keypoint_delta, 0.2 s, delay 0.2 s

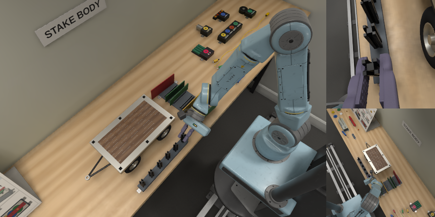R 54 823 368, -53 60 -60, -74 1 67, 14. Base. Camera 1740, -2 86 51, 100 2 0

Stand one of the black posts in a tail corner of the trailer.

R472428531491500508511500490 B500500500
